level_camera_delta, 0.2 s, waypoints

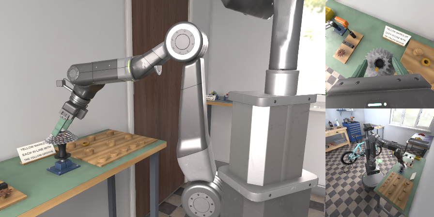R -371 236 833, -56 83 2, 2 -1 100, 72. Base. Camera 381, 0 19 98, 100 0 0

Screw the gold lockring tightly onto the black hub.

R500484509499500500480 B500500500
